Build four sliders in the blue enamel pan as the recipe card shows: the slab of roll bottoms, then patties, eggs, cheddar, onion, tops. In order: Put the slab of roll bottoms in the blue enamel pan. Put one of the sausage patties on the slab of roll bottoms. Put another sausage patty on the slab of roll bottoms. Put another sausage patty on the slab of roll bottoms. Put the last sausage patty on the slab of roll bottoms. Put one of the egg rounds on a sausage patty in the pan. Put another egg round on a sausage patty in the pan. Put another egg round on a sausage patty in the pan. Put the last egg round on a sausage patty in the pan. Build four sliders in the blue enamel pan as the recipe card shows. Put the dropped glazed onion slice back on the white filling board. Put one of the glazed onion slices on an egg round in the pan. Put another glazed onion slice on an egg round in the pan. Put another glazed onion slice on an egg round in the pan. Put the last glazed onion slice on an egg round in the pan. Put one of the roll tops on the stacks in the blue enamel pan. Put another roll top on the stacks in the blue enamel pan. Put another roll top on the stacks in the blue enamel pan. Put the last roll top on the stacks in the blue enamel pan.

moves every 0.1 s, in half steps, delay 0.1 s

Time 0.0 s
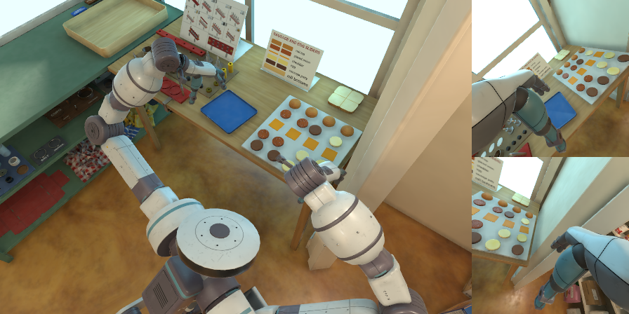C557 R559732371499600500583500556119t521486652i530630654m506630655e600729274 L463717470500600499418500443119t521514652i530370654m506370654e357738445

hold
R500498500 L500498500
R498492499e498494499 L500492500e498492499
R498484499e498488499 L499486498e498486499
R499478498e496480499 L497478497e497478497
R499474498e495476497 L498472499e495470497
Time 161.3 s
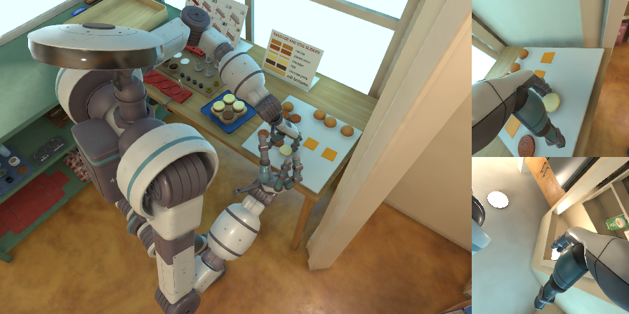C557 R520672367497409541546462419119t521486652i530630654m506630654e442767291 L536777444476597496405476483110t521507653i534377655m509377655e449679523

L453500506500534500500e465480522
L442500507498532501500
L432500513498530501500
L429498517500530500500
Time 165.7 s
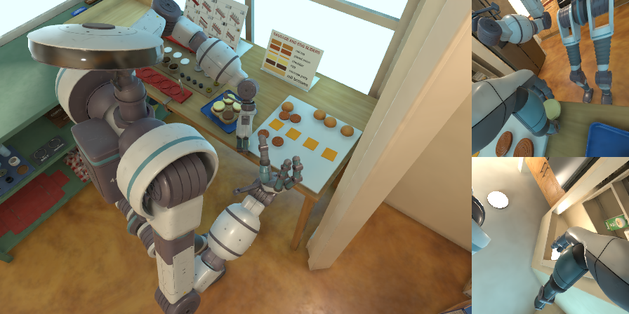C557 R520672367497409541546462419119t521486652i530630654m506630654e442767291 L496784456500600501506499600053t522478653i534406655m509405654e420675536

Lt500498500
Li500502500
hold
Lm500502500
Li500501500
Lt500498500
Li500501500
L498500499i500501500m500502500
Li500502500
L496500499t500498500m500502500
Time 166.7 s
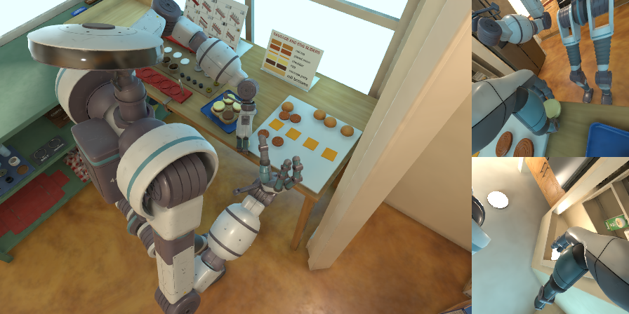C557 R520672367497409541546462419119t521486652i530630654m506630654e442767291 L496784456500600501506499600049t522476653i534407655m509406655e420675536

L499500498m500502500
hold
Lt500498500i500502500m500502500
hold
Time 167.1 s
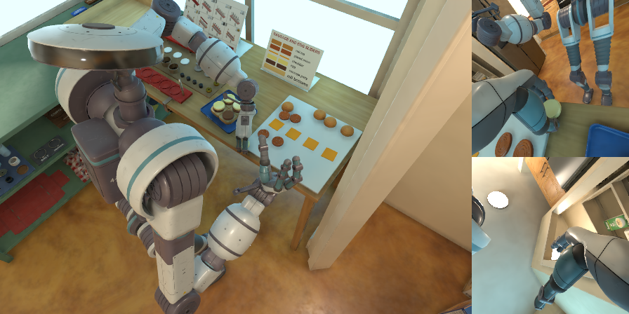C557 R520672367497409541546462419119t521486652i530630654m506630654e442767291 L496784456500600501505499600046t522475653i534409655m509408655e419675536

L500494500
L499484502t500499500i500500499
L499468504t500501500i500499500m500500499
L498448506
L493434517e477458510
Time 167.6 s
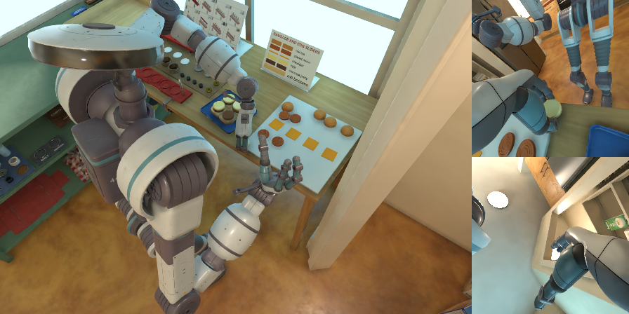C557 R520672367497409541546462419119t521486652i530630654m506630654e442767291 L496780456500600501505499600045t522475653i534409654m509409655e418674536

L482432537e459454514
L473446561e438466515
L464472582t499500500m500500501e424484513
L458492596e419494510
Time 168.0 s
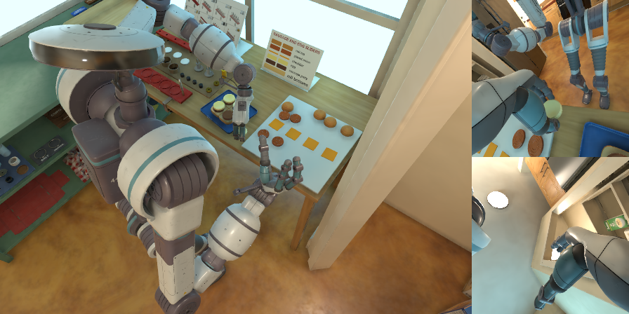C557 R520672366497409541546462419119t521486652i530630654m506630654e443768291 L492767464500600501505499600047t522476653i534408655m509408654e409666539

L456502602498500501500e422498506
L459502599e429496504
L461502593t500499499e439496503
L467504578m500501499e452498500
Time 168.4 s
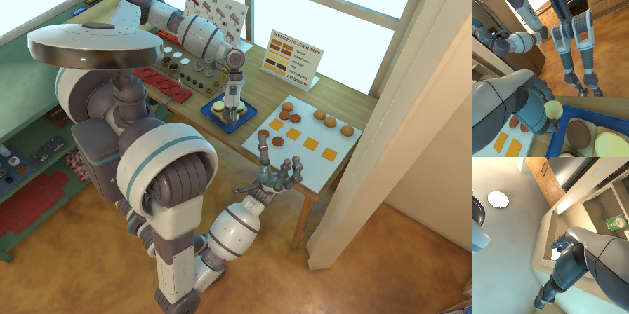C557 R520672367497409541546462420119t521486652i530630654m506630654e442767291 L483766485501600499505501600048t521476654i534408655m509408655e392665540

L477506554t500498499e471500499
L487506532e486500498
L495508511e496502501
Le502498501
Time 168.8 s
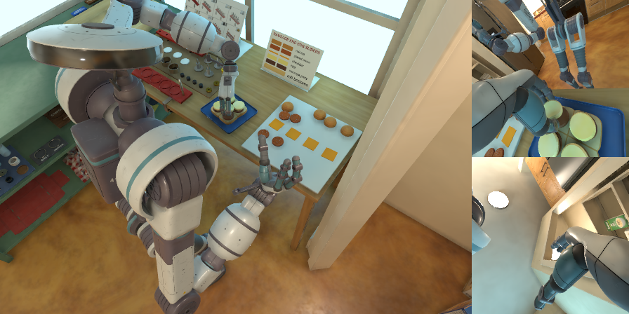C557 R520672367497409541546462419119t521486652i530630654m506630654e442767291 L477767497500600499505501600047t521475653i534408655m509408654e384665540

L500500500500498500500t500499501
hold
Lt501499501
hold
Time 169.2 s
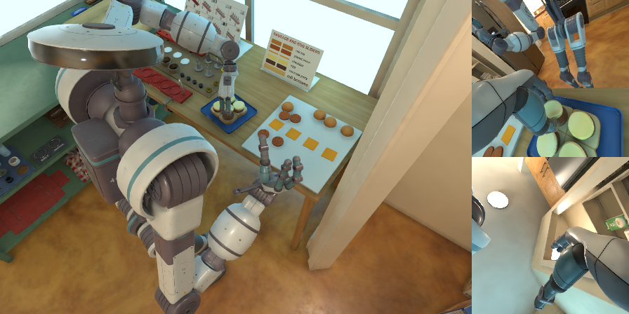C557 R520672367497409541546462419119t521486652i530630654m506630654e442767291 L477767497500600499504501600046t521475653i534408655m509409654e384665540

hold
L502516499
L504532499t500500499
L504540499
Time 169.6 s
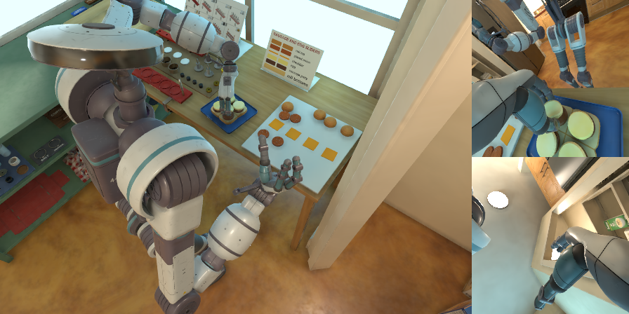C557 R520672367497409541546462419119t521486652i530630654m506630654e442767291 L478768497500600499504501600046t522475654i534408655m509409654e385665540

L504534501
L502520501
hold
hold
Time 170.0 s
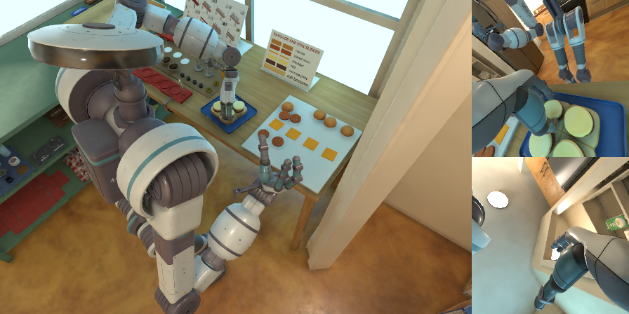C557 R520672367497409541546462419119t521486652i530630654m506630654e442767291 L478775497500600499505501600047t522476653i534408655m509408654e387669540

hold
L500502500t499501500i500498499m500498500
Lt499506500i500495499m500493500
Lt499509500i500492500m500491500
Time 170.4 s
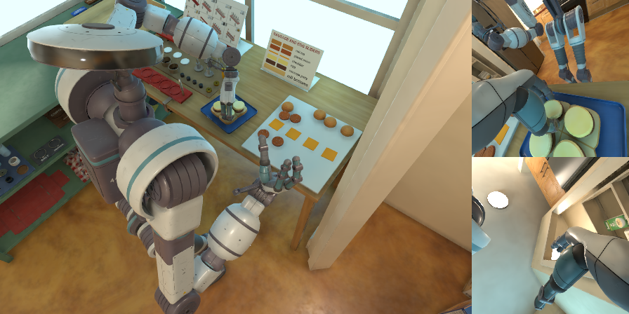C557 R520672367497409541546462419119t521486652i530630654m506630654e442767291 L478775497500600499504501600048t522476653i534408655m509408654e387669540

Lt500508500m500494500
Lt501504500
Lt501501500
hold
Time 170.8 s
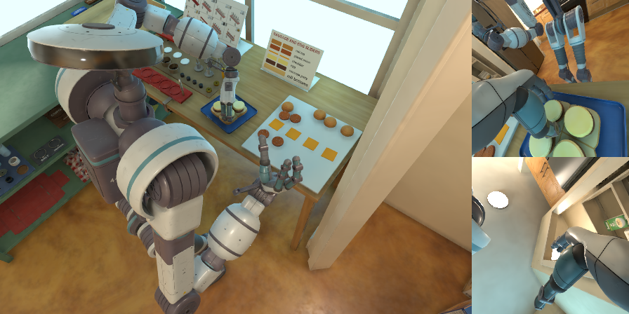C557 R520672367497409541546462419119t521486652i530630654m506630654e442767291 L478775497500600499504501600064t521484653i534400655m509400654e387669540

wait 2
L500490500e504488501
L500478500
L500464500
L498460499
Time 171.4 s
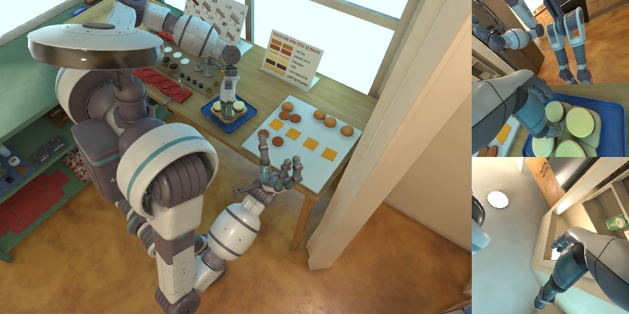C557 R520672367497409541546462419119t521486652i530630654m506630654e442767291 L478772497500600499504501600064t522484653i534400655m509400654e387667540

L500462500
L500474500
L500488500
L502496501
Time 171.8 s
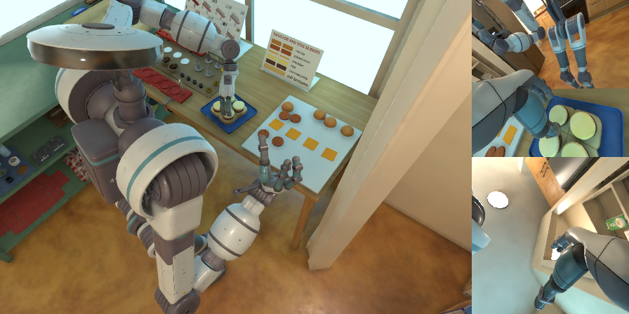C557 R520672367497409541546462419119t521486652i530630654m506630654e442767291 L478765497500600499504501600064t522484653i534400655m509400654e384665540

hold
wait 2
Lt500503501i499496501m499506498
Lt500512502i495486502m498522487
Lt500519501i493480501m498538465
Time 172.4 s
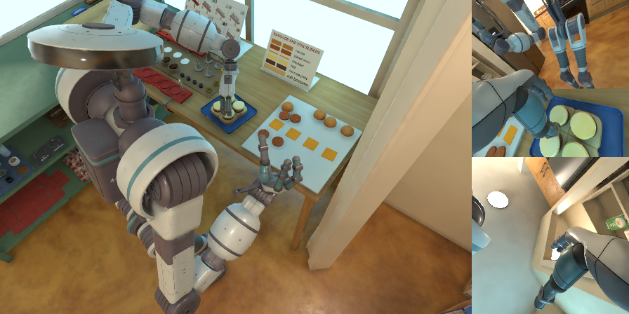C557 R520672367497409541546462419119t521486652i530630654m506630654e442767291 L478765497500600499504501600064t521485653i534399655m509401654e384665540

Lt500521499i490478497m500538449
Lt500518497i492485496m501520457
Li495491497m501507475
Lm501501490
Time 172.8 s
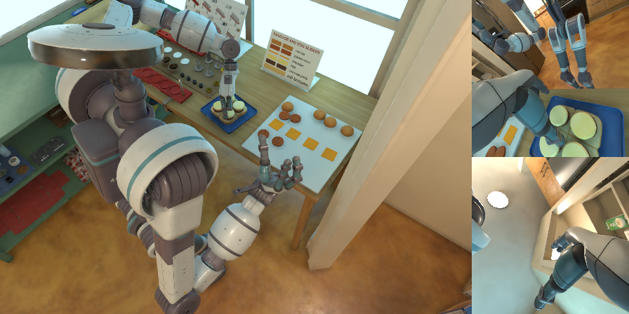C557 R520672367497409541546462419119t521486652i530630654m506630654e442767291 L478765497500600499504501600078t521508653i523374654m508444604e384665540

hold
Lt500498501i500503501m500501498
L507500498500498500500
L519500497500492500500t500496501i499500500
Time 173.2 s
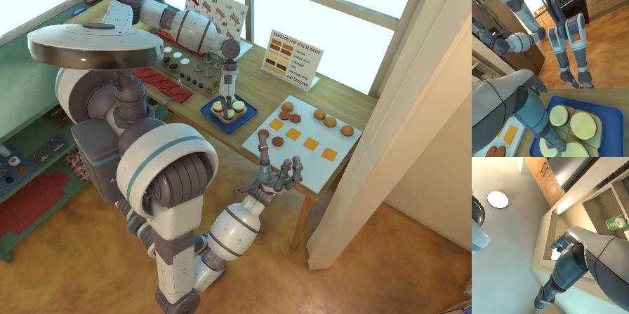C557 R520672367497409541546462419119t521486652i530630654m506630654e442767291 L478765497500600499504501600085t521513652i522371653m509445594e384665540

L539502492500484500500t500493501i500502501e527498501
L559502489498476499500t500493500i500505501e537500501
L574502486496470499500t500492500i500509501e541506501
L580502486496468499500t500492500i500510501e542510499
